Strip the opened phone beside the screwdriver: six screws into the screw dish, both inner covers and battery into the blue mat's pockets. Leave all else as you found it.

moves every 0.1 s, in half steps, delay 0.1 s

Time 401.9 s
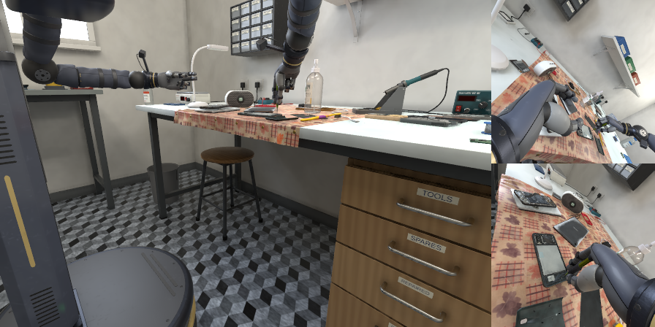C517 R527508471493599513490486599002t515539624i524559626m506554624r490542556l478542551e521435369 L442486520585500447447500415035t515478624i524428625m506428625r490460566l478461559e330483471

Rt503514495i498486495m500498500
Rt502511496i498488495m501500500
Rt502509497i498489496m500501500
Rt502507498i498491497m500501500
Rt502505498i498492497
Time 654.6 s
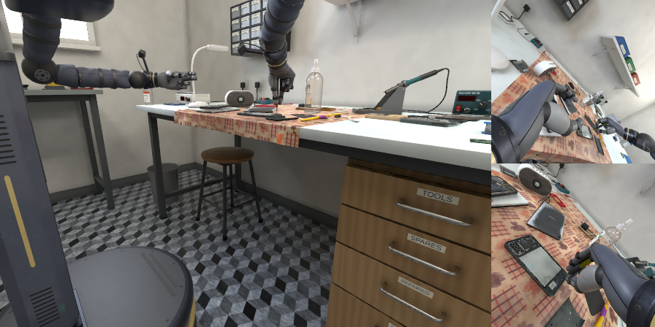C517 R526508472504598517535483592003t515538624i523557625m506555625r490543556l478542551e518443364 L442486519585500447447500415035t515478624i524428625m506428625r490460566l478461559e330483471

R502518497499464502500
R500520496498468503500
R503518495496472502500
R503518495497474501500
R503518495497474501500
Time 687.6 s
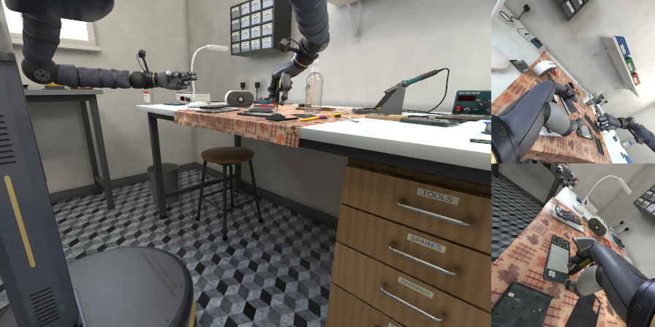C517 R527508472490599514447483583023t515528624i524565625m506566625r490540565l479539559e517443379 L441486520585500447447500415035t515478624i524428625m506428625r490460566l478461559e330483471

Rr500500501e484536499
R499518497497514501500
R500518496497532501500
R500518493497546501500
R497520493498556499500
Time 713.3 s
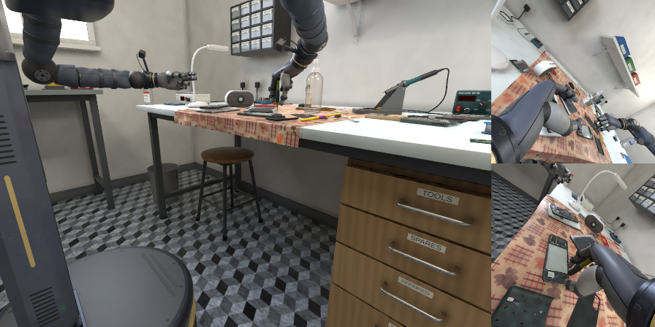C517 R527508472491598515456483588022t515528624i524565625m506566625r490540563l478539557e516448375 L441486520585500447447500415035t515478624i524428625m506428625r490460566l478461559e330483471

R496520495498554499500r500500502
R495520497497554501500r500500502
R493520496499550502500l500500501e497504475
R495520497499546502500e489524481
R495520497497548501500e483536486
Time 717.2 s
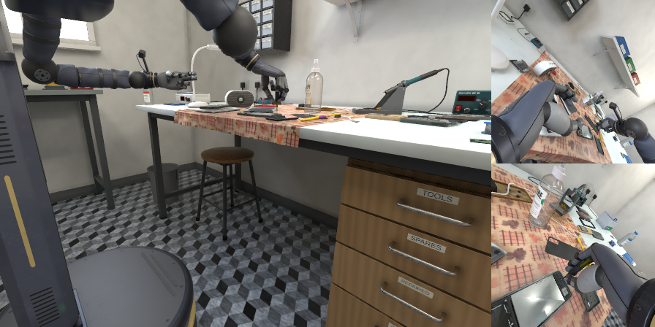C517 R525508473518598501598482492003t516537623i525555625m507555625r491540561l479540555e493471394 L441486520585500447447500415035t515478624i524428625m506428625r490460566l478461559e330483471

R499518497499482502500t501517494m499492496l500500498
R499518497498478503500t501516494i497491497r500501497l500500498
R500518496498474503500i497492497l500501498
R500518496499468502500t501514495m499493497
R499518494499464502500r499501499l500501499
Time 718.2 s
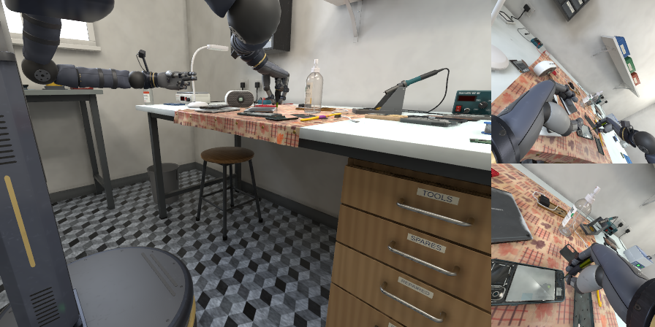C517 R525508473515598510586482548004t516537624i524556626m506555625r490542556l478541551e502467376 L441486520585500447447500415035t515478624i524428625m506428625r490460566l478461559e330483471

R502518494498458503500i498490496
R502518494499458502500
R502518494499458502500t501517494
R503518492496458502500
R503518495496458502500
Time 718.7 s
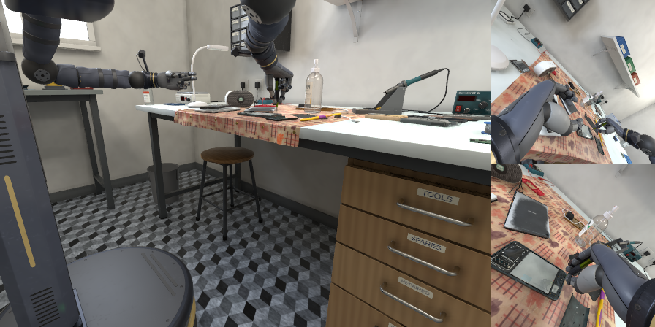C517 R525508472509598515560482578003t516537623i524555625m505555625r490543556l478541551e508461366 L441486520585500447447500415035t515478624i524428625m506428625r490460566l478461559e330483471

R503518495497458501500i497489496m500492497e524462485
R503518495499456502500
R505518496498456503500
R503518495496458502500t500515495i498491497m500494497
R503518495497458501500t500513495i498492497
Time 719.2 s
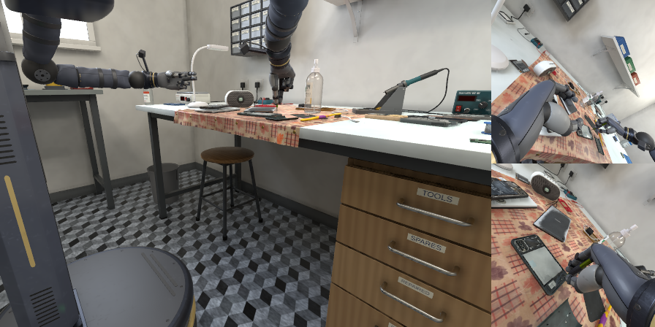C517 R525508472503598517524483595002t516537624i524555625m505554625r490543556l478541551e515450362 L442486519585500447447500415035t515478624i524428625m506428625r490460566l478461559e330483471

R506520494497458501500t499512496m500495498
R506520494497458501500t499510496i498493497m501496498
R505518496497458501500t499509497m501497499
R505518496497458501500t499508498i498494498
R504518498499460502500t499509497
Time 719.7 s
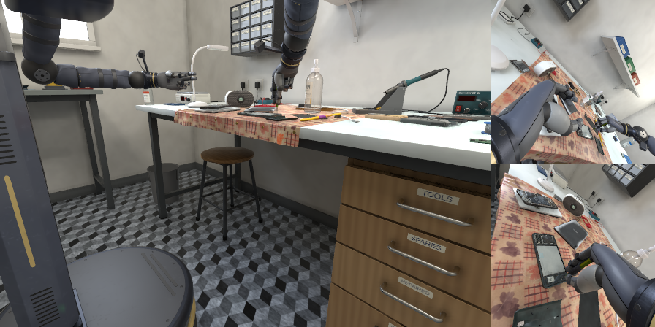C517 R526508472496599517486483597003t516537624i524555625m506555625r490543556l478541551e518443366 L441486520585500447447500415035t515478624i524428625m506428625r490460566l478461559e330483471

R504518498499462502500i498493497
R502518497497466501500t499508497
R501518498497470501500t498507498i498494498m500497499
R501518498497474501500t498508498
R502518497497480501500t499510496i498493497m500496498
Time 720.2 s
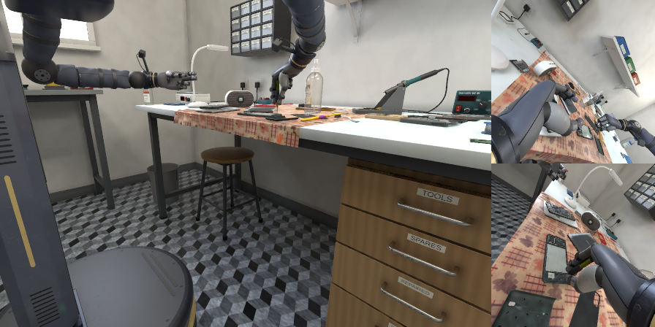C517 R526508472491598515456482588004t515537624i524556626m506555626r490543556l478541551e516447374 L441486520585500447447500415035t515478624i524428625m506428625r490460566l478461559e330483471

R501518498498484499500
R501518498498488499500t499508497i499494497m500497498
Rt499510497i498493498m500496498
Rt500516495i498490497m499494497
Rt500518493i497489496m499493496
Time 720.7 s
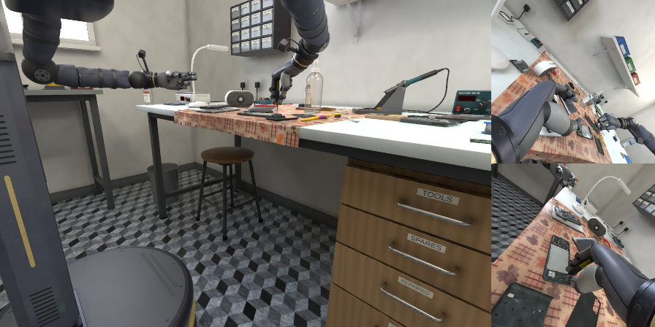C517 R526508472489598514447482583003t515537624i524556625m506555625r490543556l478541551e516447378 L441486520585500447447500415035t515478624i524428625m506428625r490460566l478461559e330483471

Rt500517494m499493497
Rt500514495i498491497m500494498
Rt500513496i498492497
Rt500512496m501495498
Rt500506498i499496498m500498499
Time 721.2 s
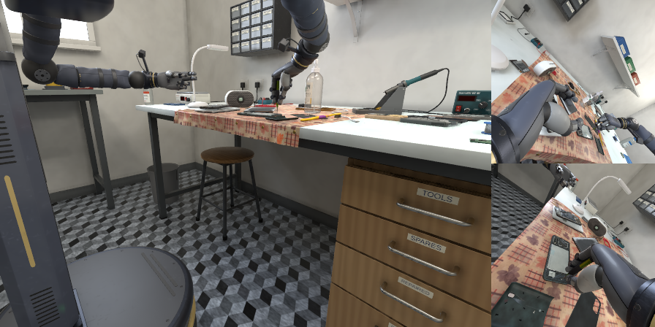C517 R526508472489598514447482583003t515537624i524555626m506555625r490543556l478541551e516447378 L441486519585500447447500415035t515478624i524428625m506428625r490460566l478461559e330483471

Rt500501500i500499500m499500500
Rt500499500i500501500m499501500
Rt500498500i499503500m500503500
Rt500497500i500504500m500504500
Rt500493500i500508500m500509500r500499502l500499501
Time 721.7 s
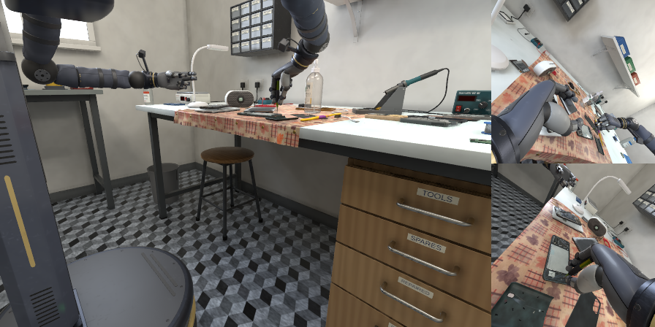C517 R526508472489598514447482583008t515535624i524558626m505557625r490543556l478541551e516447378 L441486519585500447447500415035t515478624i524428625m506428625r490460566l478461559e330483471

Rt500492500i500508500m500508500r500499504l500499503
Rt500495500m501506500l500499503
Rr500499506l501499505
hold
R500518496497508501500r500500504l500500503
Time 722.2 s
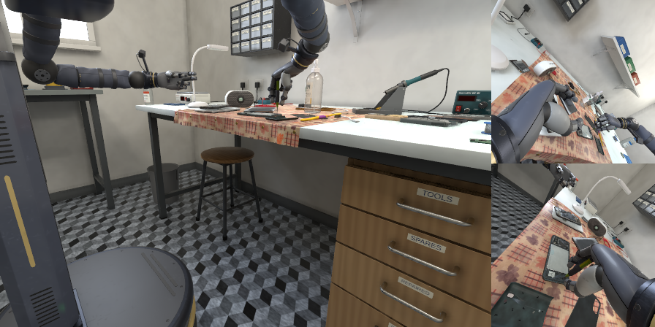C517 R527508472489598514447482583023t515528624i524566626m506566625r490541562l478540556e516447378 L441486520585500447447500415035t515478624i524428625m506428625r490460566l478461559e330483471

R500518496497528501500i500499500r500500502l500500502
R499518494497542501500r500500502l500500502
R497518493497550501500e510484454
R496520495497554501500e515468462
R496520495498552499500
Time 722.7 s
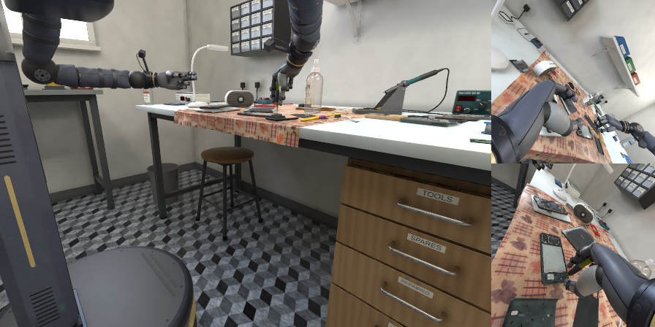C517 R527508472494599516477483596023t515527624i524565626m506566626r490541565l478540559e517445370 L441486519585500447447500415035t515478624i524428625m506428625r490460566l478461559e330483471

R496520495497546501500r500499501
R496520495499542502500e498504484
R495520497499542502500
R495520497497546501500
R497520498497556501500
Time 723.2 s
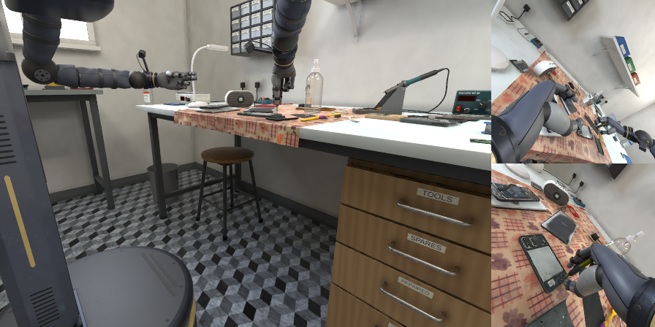C517 R526508472501598518519482597023t515527624i524565626m506566626r490540566l478540559e519442364 L442486519585500447447500415035t515478624i524428625m506428625r490460566l478461559e330483471

R498520499497564501500
R498520499497572501500
R498518499497580501500e462562540
R497518501497584501500e462556559
R498518503497584501500e458550573
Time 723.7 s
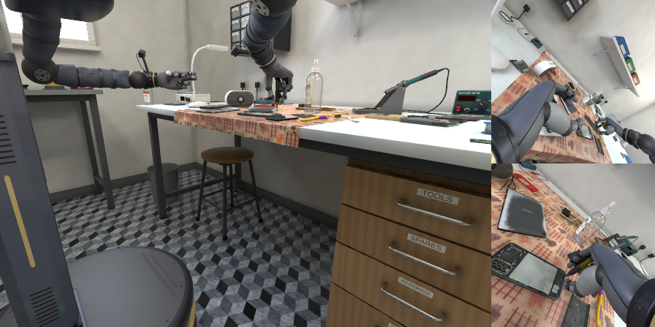C517 R525508472511598513574483565023t515527624i524565626m506566626r490540566l478540559e510458367 L441486519585500447447500415035t515478624i524428625m506428625r490460566l478461559e330483471

R498518503497584501500e455542585
R499518502497582501500e452534590
R499518502497570501500e455522581
R497518501497556501500e465512565
R498518499497534501500
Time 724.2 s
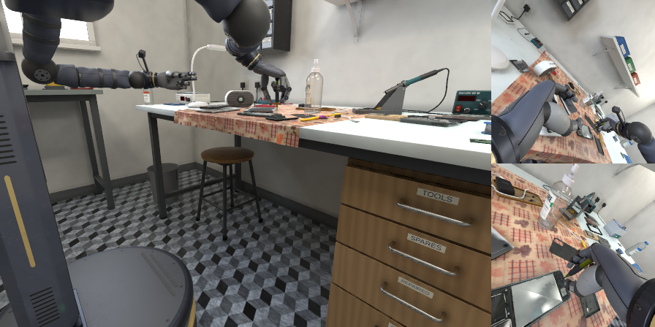C517 R525508473517599503599483501023t515527624i524565626m506566626r490540566l478540559e499467389 L441486520585500447447500415035t515478624i524428625m506428625r490460566l478461559e330483471

hold
hold
hold
hold
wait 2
Rt500505500i500493500m500495500
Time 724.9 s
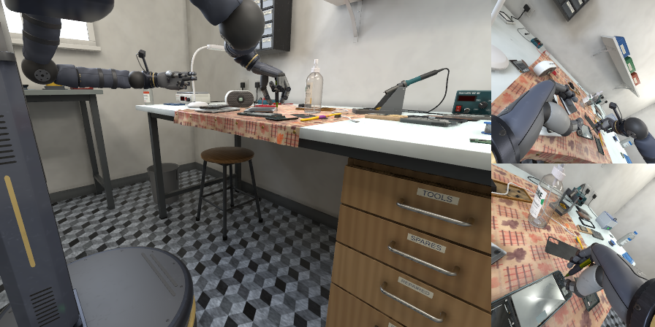C517 R525508473518598501598482491023t515527624i524565626m506566626r490540566l478540559e497467394 L441486520585500447447500415035t515478624i524428625m506428625r490460566l478461559e330483471

hold
Ri500493500m500494500
Rt500504500i500495499m500494499
Rt500504500
Rt500504500m500497500
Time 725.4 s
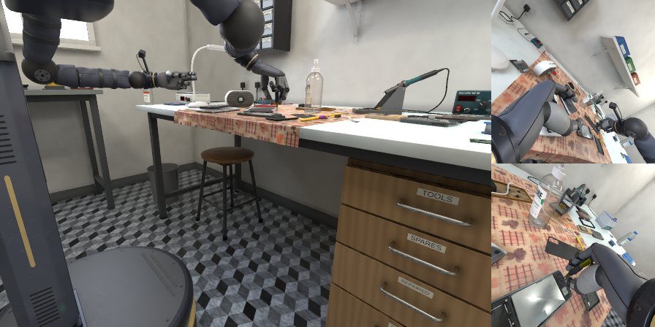C517 R525508473518598501598482491010t515533624i524558626m506558625r490540566l478540559e497467394 L441486520585500447447500415035t515478624i524428625m506428625r490460566l478461559e330483471

Rt500501500m500499500
Rt501505498i499496499m500497499r500500499
Rt501512496i498492498m499494497r500500497l501500498
Rt502518493i497489496m499491495
R499518497499498502500r500500497l501500497
R500518496498494503500t502517493i497489495m500492496r500500497
R500518496498488503500i498489496r500500497l500500498
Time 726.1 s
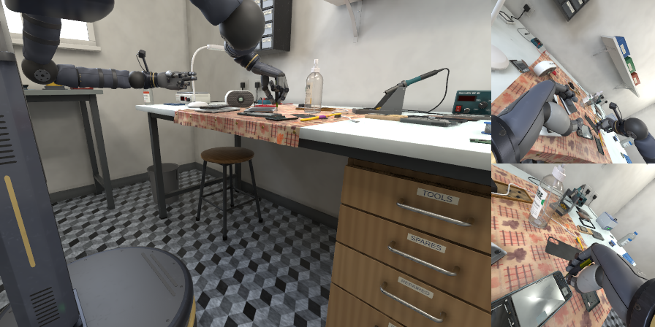C517 R525508473518598501598482492003t515538623i524556626m506556624r490540563l479540556e497467394 L441486520585500447447500415035t515478624i524428625m506428625r490460566l478461559e330483471

R500518496499482502500t502517494m500492497r500500497l500500498
R500518496499476502500r500500497l500500498
R502518494498472503500
R502518494498470503500t502516494i497490496r500501498l500501498
R500518496499466502500t501514495m500494497r500501498l500501498
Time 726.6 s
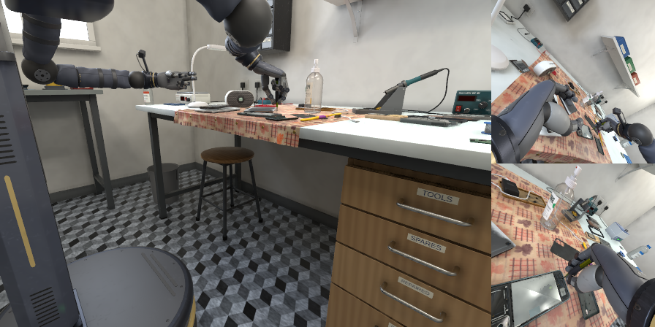C517 R525508473517598505598483513003t515538624i525555626m506555625r490539559l479540554e500467388 L441486520585500447447500415035t515478624i524428625m506428625r490460566l478461559e330483471

R502518494497462501500t501513495i497491496
R502518494497458501500t501512496i498492497m500495498r499501499l500501499e521484452
R502518494499458502500t501511496l500501499e524480451
R502518494498458503500t501512496r500501499
R502518494498456503500r500502499
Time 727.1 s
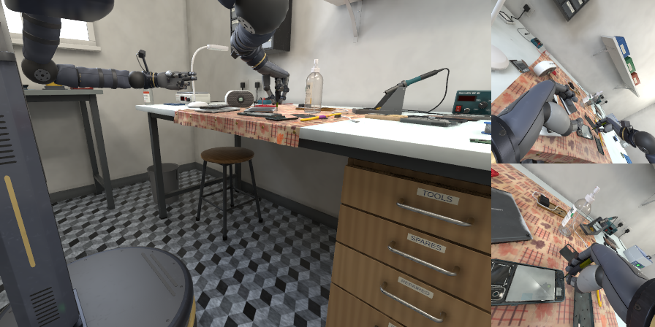C517 R525508473515598511586482547003t515537624i525556626m506555625r490541557l478542551e506463376 L441486519585500447447500415035t515478624i524428625m506428625r490460566l478461559e330483471

R502518494499456502500
R502518494499458502500
R502518494496458502500
R503518495496458502500
R503518495499458502500
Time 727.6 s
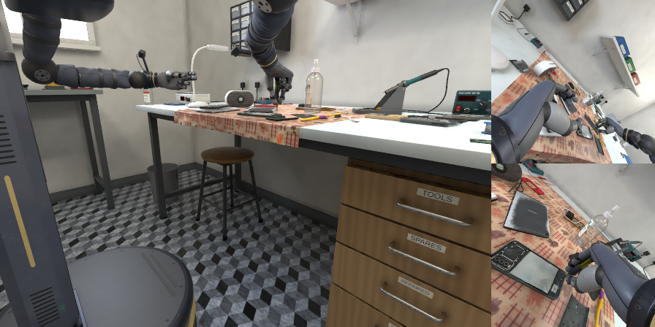C517 R525508472509598515560482578003t515537624i525556626m506556625r490543556l478542551e511457366 L442486520585500447447500415035t515478624i524428625m506428625r490460566l478461559e330483471

R502518494499456502500
R503518495496456502500e523456494
R503518495496458502500
R503520495498458503500t501511496
R503520495499458502500
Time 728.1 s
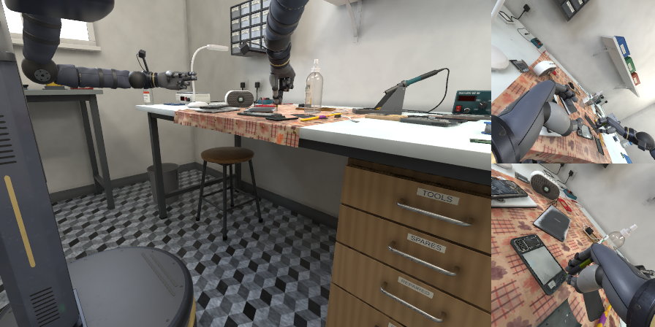C517 R526508472503598517525483595003t515537624i525555626m506556625r490543556l478542551e517446363 L442486520585500447447500415035t515478624i524428625m506428625r490460566l478461559e330483471

R503520495497460501500
R503520495496462502500
R505518496497460501500t501512496m499494497
R503518495497458501500t501513496i497491497
R502518497497458501500
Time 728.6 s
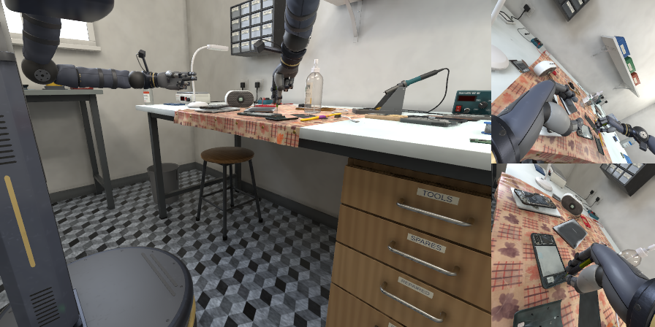C517 R526508472497598517487483598003t515537624i525555626m506555625r490543556l478542551e520438367 L441486520585500447447500415035t515478624i524428625m506428625r490460566l478461559e330483471

R504518498497462501500
R504518498497466501500
R502518497497470501500t501511496i498491496m500496498
R502518497497474501500t501510497i498492497
R501518498498478499500t500509497m500497498
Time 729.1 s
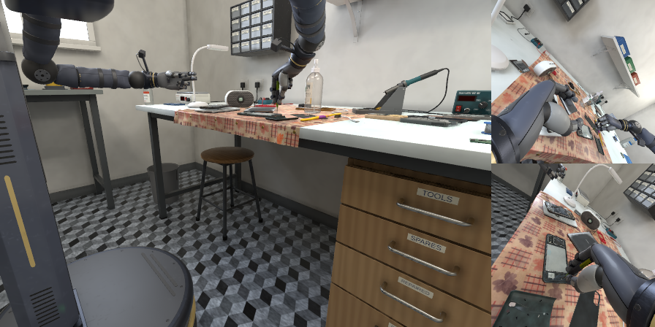C517 R526508472491599515457483589003t515537624i524556626m506555625r490543556l478542551e518444373 L441486520585500447447500415035t515478624i524428625m506428625r490460566l478461559e330483471

R502518497498482499500t500510497i498491497m500496498
R502518497497488501500
R501518498497494501500
hold
hold
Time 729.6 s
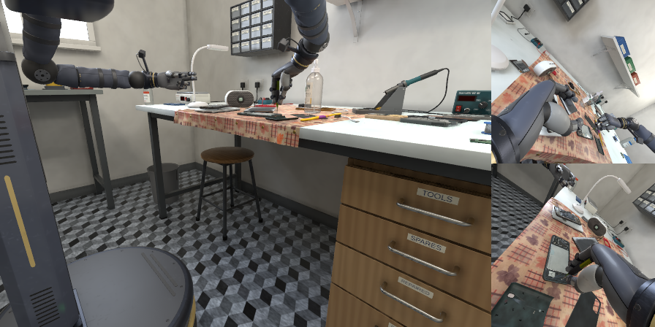C517 R526508472489598514447483583003t515537624i524556626m506555625r490543556l478542551e517445378 L441486520585500447447500415035t515478624i524428625m506428625r490460566l478461559e330483471

Rt501508497i498493497m500497499
Rt500503499i499497499m500499500
Rt500499500i500501500m500501500
Rt500498500i500502500m500502500
Rt500497500i500503500m500503500
Rt500496500i500504500m500504500
Rt500493500i500509499m500508500r500500503l501498502
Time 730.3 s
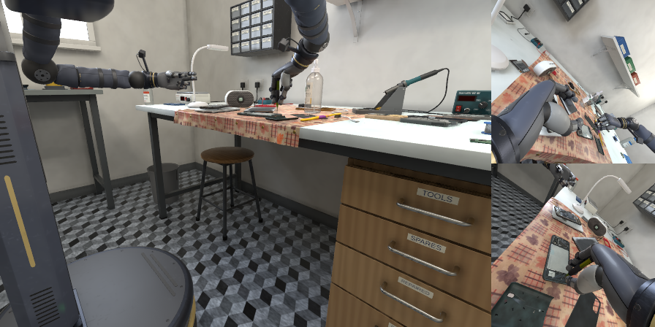C517 R527508472490599514447483583009t515534624i524559626m506558625r490543556l478542551e517445378 L442486520585500447447500415035t515478624i524428625m506428625r490460566l478461559e330483471

Ri500507499r500499504l501497503
Rr500498507l500498505
Ri500501500m501502500
Rr500500503l500500503
R500518496497516501500r500500502
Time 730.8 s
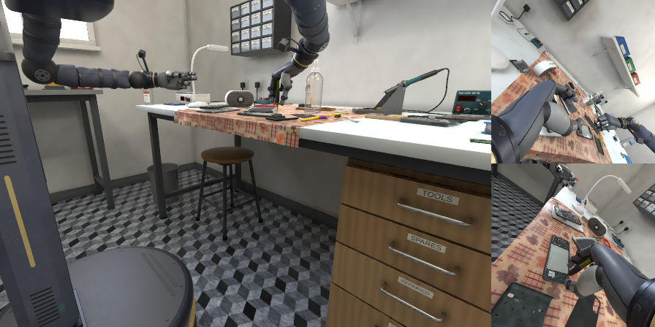C517 R527508472490599514447483583023t514528624i524566625m506566625r490541563l478539556e517445378 L441486520585500447447500415035t515478624i524428625m506428625r490460566l478461559e330483471

R499518494497534501500r500500502l501500502e506496461
R497518493498544499500e509488453
R497518493498550499500r500500502l500500502e512478460
R498518496497550501500e513466473
R498520496499546502500l500500501e513460487
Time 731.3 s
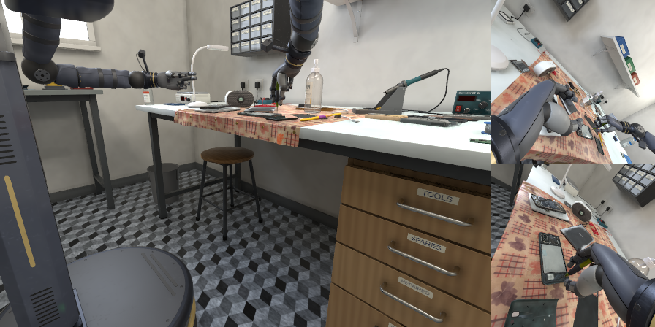C517 R527508472496599516480483597023t514528624i524566625m507566625r490541566l479539559e519441369 L441486519585500447447500415035t515478624i524428625m506428625r490460566l478461559e330483471

R495520497499540502500e509470494
R496518495499534502500e503490495
R493520496499532502500e495520490
R495520497497534501500e485548483
R497520498497544501500e470580481
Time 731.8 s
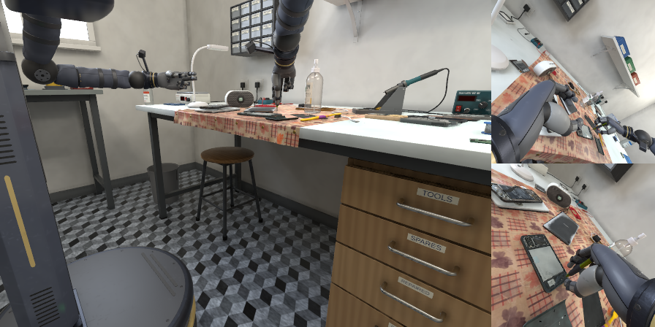C517 R525508472501598518514482597023t514528624i524566625m507566625r490541566l478539559e521435366 L442486520585500447447500415035t515478624i524428625m506428625r490460566l478461559e330483471

R499520497497558501500e460592488
R500520496497570501500
R501518498497578501500
R500518500497582501500
R498518503497584501500
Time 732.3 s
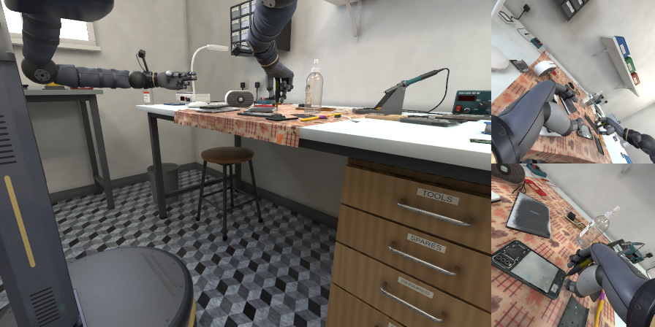C517 R525508472510598514567483572023t514528624i524566625m507566625r490541566l479539559e512455366 L441486519585500447447500415035t515478624i524428625m506428625r490460566l478461559e330483471

R496518502497584501500e458546580
R497518501497584501500e457536589
R499518502497580501500e454528589
R499518502497566501500e458518576
R497518501497546501500e469510556
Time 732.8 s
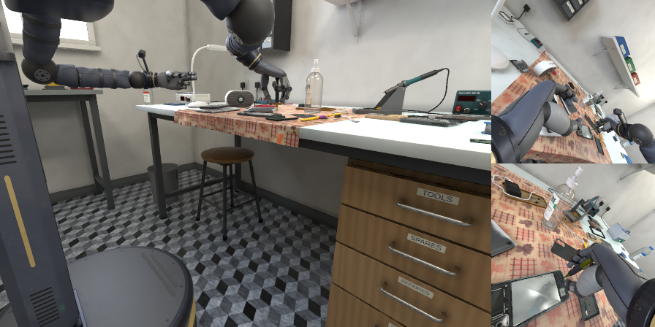C517 R525508473517599504598483506023t514528624i524566625m507566625r490541566l479539559e501466387 L441486520585500447447500415035t515478624i524428625m506428625r490460566l478461559e330483471

R498518499497524501500
hold
hold
hold
hold
hold
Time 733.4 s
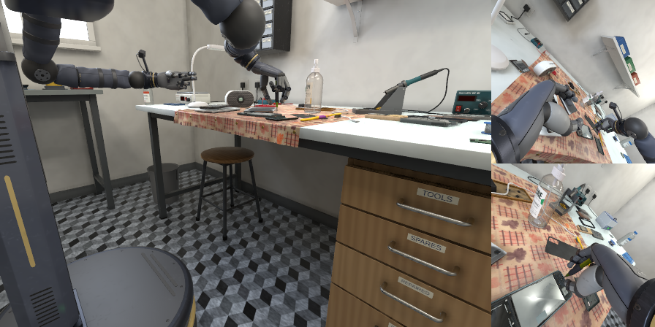C517 R525508473518598501598482491023t514528624i524566625m507566625r490541566l479539559e497467394 L441486520585500447447500415035t515478624i524428625m506428625r490460566l478461559e330483471

hold
Rt501504500i500496500m500496500
hold
Rt500504500i500496500m500495500
Rt500503500i500496500m500495500
Rt500503500i500496500m500495500
Rt500503500i500495500m500495500
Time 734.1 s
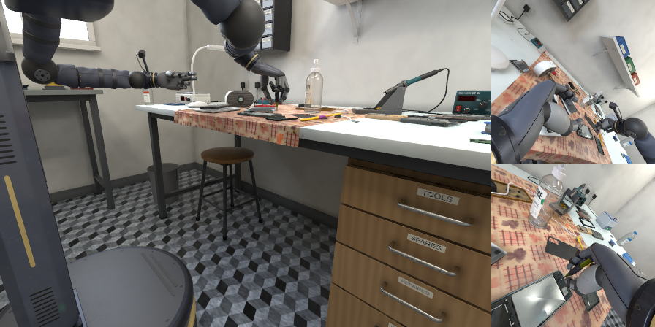C517 R525508473518598501598482491013t515532624i524561625m507560625r490541566l479539559e497467394 L441486520585500447447500415035t515478624i524428625m506428625r490460566l478461559e330483471

Rt500503500i500496500
Rt500503500i500499500m500501500
Rt500500501i499499499m500499499
Rt500506498i499496498m499495498r500500499l500500499
Rt501513495i498492497m499491496r500500497l501500497
Rt502518493i498490497m499490496
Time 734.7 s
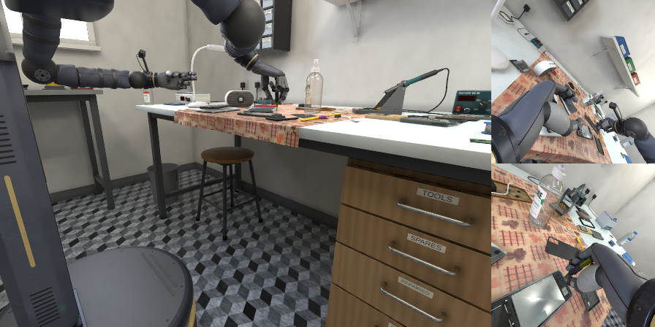C517 R525508473518598501598482491007t515536624i524558625m506558625r490541566l478539559e497467394 L441486520585500447447500415035t515478624i524428625m506428625r490460566l478461559e330483471

R500518496499498502500i498490497r500500497l501501497
R500518496499494502500m500491496r500500497l501501498
R500518496498488503500r500500497l500500498
R500518496498482503500r500500497l500500498
R500518496499476502500r500500497l500500498
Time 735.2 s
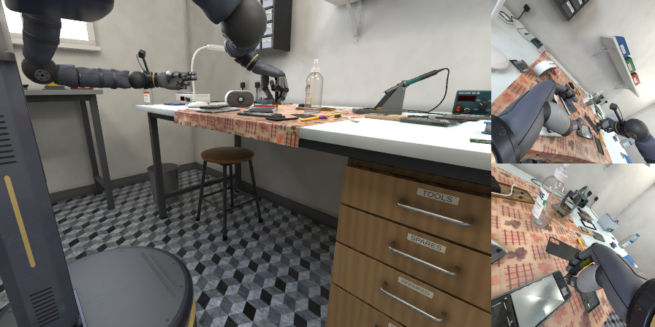C517 R525508473518598502598482496003t515537624i524556625m506555625r490541561l479540555e498467392 L441486520585500447447500415035t515478624i524428625m506428625r490460566l478461559e330483471

R500518496499474502500
R500518496498470503500r500501497l500501498
R500518496498464503500
R500518496499460502500
R499518494499458502500r499501499l500501499e523484453
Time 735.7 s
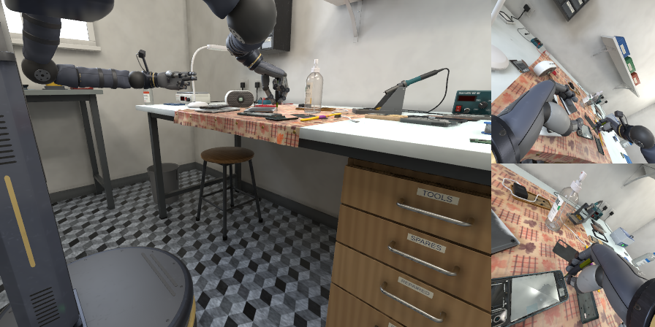C517 R525508473516598506596482522003t516537624i524556625m507555625r490541557l479541552e502466383 L441486520585500447447500415035t515478624i524428625m506428625r490460566l478461559e330483471

R502518494499458502500
R502518494498458503500
R500518496496458502500
R502518494497458501500
R502518494499456502500
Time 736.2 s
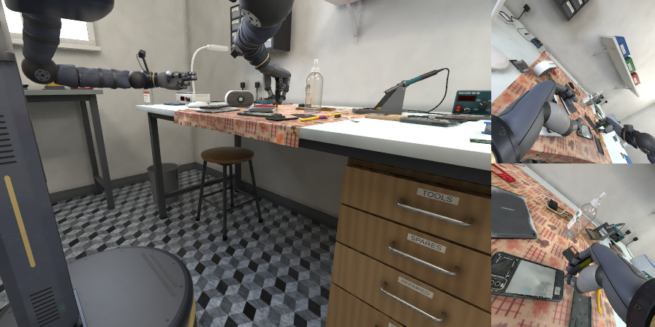C517 R525508473513598512580482558003t516537624i524556625m507555625r490542557l478542551e508460372 L441486520585500447447500415035t515478624i524428625m506428625r490460566l478461559e330483471

R502518494498456503500
R503518495498458503500
R502518497499458502500e520466480
R502518494497458501500
R502518494496458502500
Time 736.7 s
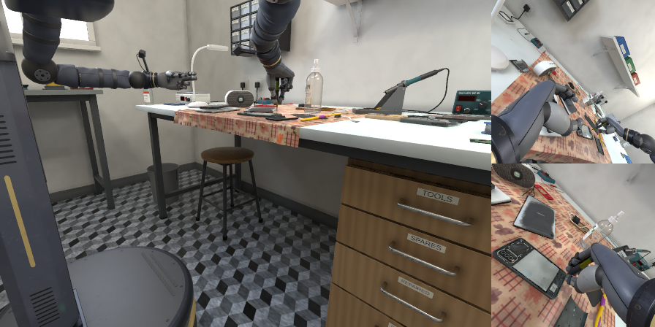C517 R525508472508598516550482584003t516537624i524556625m507555625r490542557l478542551e513452364 L442486519585500447447500415035t515478624i524428625m506428625r490460566l478461559e330483471

R502518497498456503500
R502520497498456503500
R502518494496458502500
R503518495497460501500t500516494i498490496m499492496r500501499
R503520495497462501500
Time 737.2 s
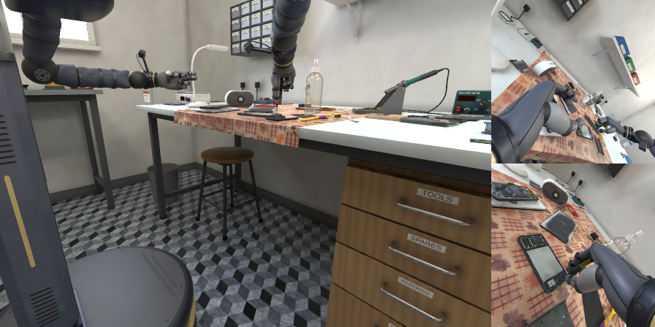C517 R526508472501598517513483598003t516537624i524556625m507555625r490542557l478542551e519440365 L442486519585500447447500415035t515478624i524428625m506428625r490460566l478461559e330483471

R503518495497462501500
R503518495497460501500
R502518497498460503500
R502518497499462502500
R501518498497464501500
